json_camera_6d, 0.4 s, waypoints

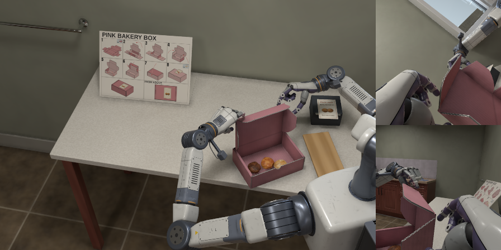R 379 -66 1908, -51 85 14, -86 -49 -15, 34, tips 15 13 124, 15 81 125, 6 44 74, -10 40 66, -21 39 60. L 179 -11 1824, 43 4 90, -59 77 25, 34, tips 15 -13 124, 15 -81 126, 6 -43 74, -10 -40 66, -22 -39 60. Camera 1540, -5 -69 -72
{"right": {"position": [0.379, -0.066, 1.908], "rotation": [0.065, 0.195, -0.979, -0.858, -0.490, -0.155], "gripper": 0.034, "thumb": [0.015, 0.013, 0.124], "index": [0.015, 0.081, 0.125], "middle": [0.006, 0.044, 0.074], "ring": [-0.010, 0.040, 0.066], "little": [-0.021, 0.039, 0.060]}, "left": {"position": [0.179, -0.011, 1.824], "rotation": [0.684, 0.637, -0.356, -0.588, 0.770, 0.248], "gripper": 0.034, "thumb": [0.015, -0.013, 0.124], "index": [0.015, -0.081, 0.126], "middle": [0.006, -0.043, 0.074], "ring": [-0.010, -0.040, 0.066], "little": [-0.022, -0.039, 0.060]}}

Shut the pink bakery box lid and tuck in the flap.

{"right": {"position": [0.380, -0.059, 1.903], "rotation": [0.051, 0.187, -0.981, -0.819, -0.554, -0.148], "gripper": 0.034, "thumb": [0.016, 0.014, 0.124], "index": [0.015, 0.080, 0.126], "middle": [0.006, 0.044, 0.074], "ring": [-0.010, 0.040, 0.066], "little": [-0.021, 0.039, 0.060]}, "left": {"position": [0.184, 0.000, 1.831], "rotation": [0.703, 0.642, -0.307, -0.534, 0.761, 0.368], "gripper": 0.034, "thumb": [0.015, -0.013, 0.124], "index": [0.015, -0.081, 0.126], "middle": [0.006, -0.043, 0.074], "ring": [-0.010, -0.040, 0.066], "little": [-0.020, -0.039, 0.059]}}
